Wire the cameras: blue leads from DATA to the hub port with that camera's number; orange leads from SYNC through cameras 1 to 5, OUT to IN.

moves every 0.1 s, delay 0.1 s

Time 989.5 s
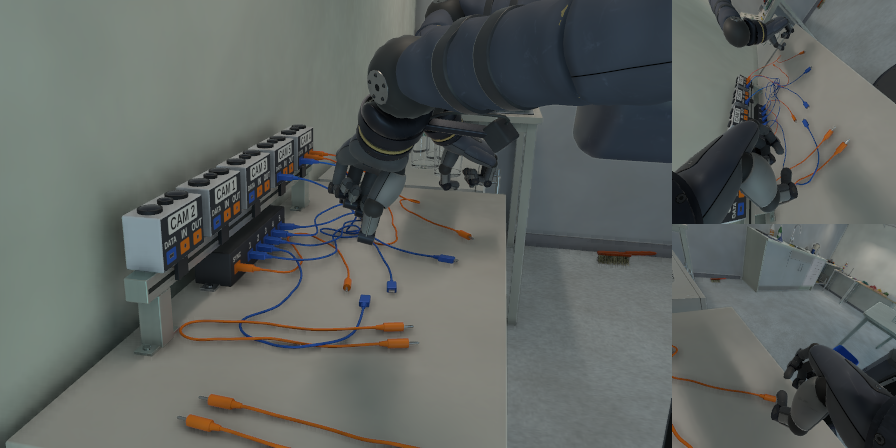C518 R561582536494595530594495535009t517530607i518564608m506543575r490540567l478539560e554508580 L511562427470595504488500401011t517472606i517434608m507456574r490460566l479461560e562500337

R507536500504489501500 L502501492500510504500
R503525500502494501500 L501501496501507503500
R501512500 L501500499500504502500
R500504500
hold
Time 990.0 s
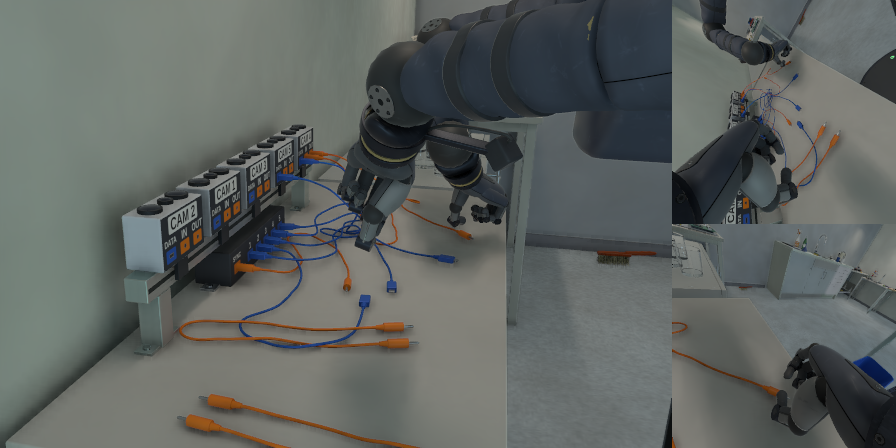C518 R563593536489594533589495545009t517530607i518564608m506543575r490540567l478539560e552515575 L511563425466594508477500403011t517472606i517434608m507456574r490460566l479461560e565500336

L500500500
R500500500
R500504500
R500510500
R500515500
R500518501
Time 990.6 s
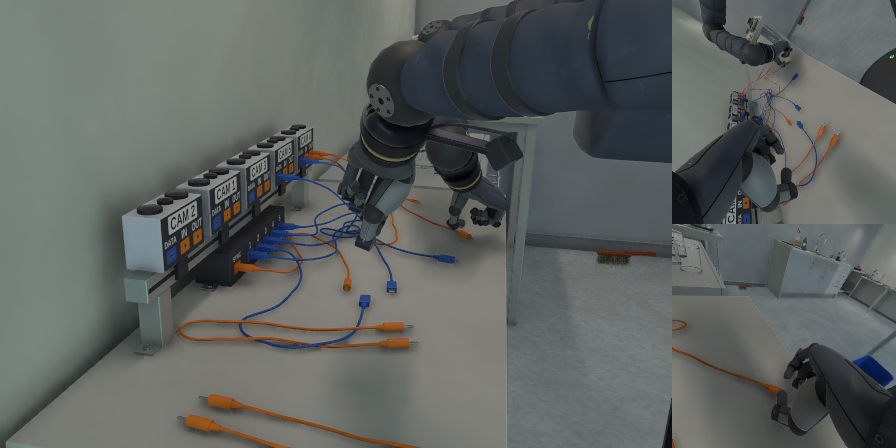C518 R563596536489594533589495545009t517530607i518564608m506543575r490540567l478539560e552518574 L511563425466594508477500403011t517472606i517434608m507456574r490460566l479461560e565500336

R500516501
R500510500
R500505500t500499500
Rt499503501i500495500
hold
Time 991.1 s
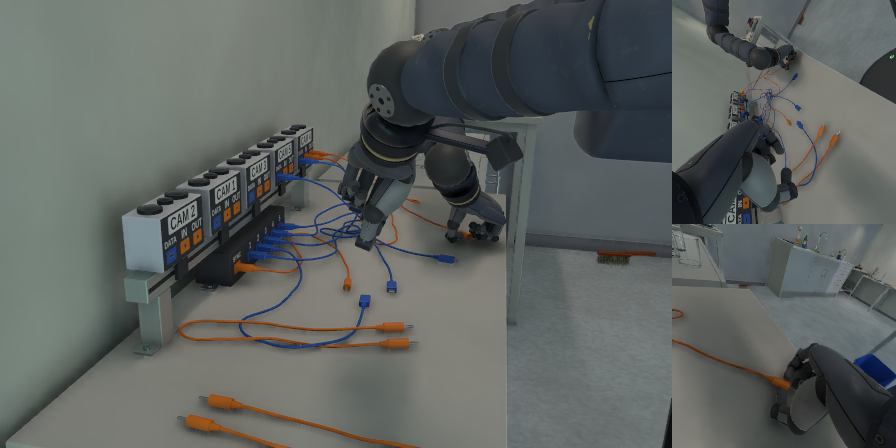C518 R562601536488594533589495545007t519532605i518564608m506543575r490540567l478539560e552520573 L511563424466594508477500403011t517472606i517434608m507456574r490460566l479461560e565500336

hold
Rt499502501i501495500
hold
Rt499499501i499500500
Ri500499499m500500499r500500499l501500499
